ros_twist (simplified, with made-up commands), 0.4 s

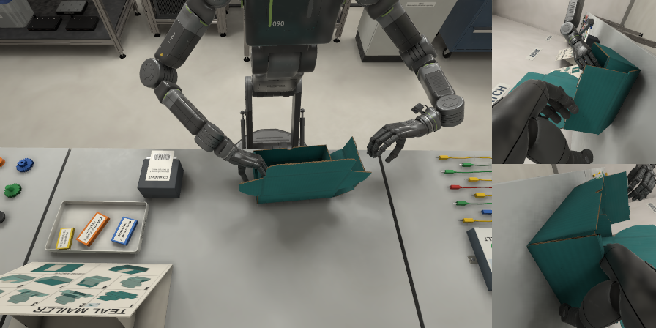R 454 -123 874, 56 19 -80, -15 98 13, 27, tips 15 26 124, 21 68 125, 5 68 125, -12 68 122, -28 70 109. L 425 259 975, 53 -42 -74, 18 90 -38, 52, tips 15 -13 124, 21 -80 125, 4 -80 125, -13 -81 121, -27 -83 109. Base. Camera 897 -156 1740, -51 0 -86, 3 100 -2

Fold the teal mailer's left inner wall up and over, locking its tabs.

right_twist: {linear: {x: 0.000, y: -0.001, z: 0.000}, angular: {x: 0.00, y: 0.00, z: 0.00}}
right_gripper: {position: 0.027}
right_thumb: {thumb_x: 0.000, thumb_y: 0.000, thumb_z: 0.000}
right_index: {index_x: 0.000, index_y: 0.000, index_z: 0.000}
right_middle: {middle_x: 0.000, middle_y: 0.000, middle_z: 0.000}
right_ring: {ring_x: 0.000, ring_y: 0.000, ring_z: 0.000}
right_little: {little_x: 0.000, little_y: 0.000, little_z: 0.000}
left_twist: {linear: {x: 0.013, y: -0.081, z: -0.023}, angular: {x: 0.04, y: 0.00, z: 0.00}}
left_gripper: {position: 0.052}
left_thumb: {thumb_x: 0.000, thumb_y: 0.000, thumb_z: 0.000}
left_index: {index_x: 0.000, index_y: 0.000, index_z: 0.000}
left_middle: {middle_x: 0.000, middle_y: 0.000, middle_z: 0.000}
left_ring: {ring_x: 0.000, ring_y: 0.000, ring_z: 0.000}
left_little: {little_x: 0.000, little_y: 0.000, little_z: 0.000}
cmd_vel: {linear: {x: 0.000, y: 0.000}, angular: {z: 0.000}}
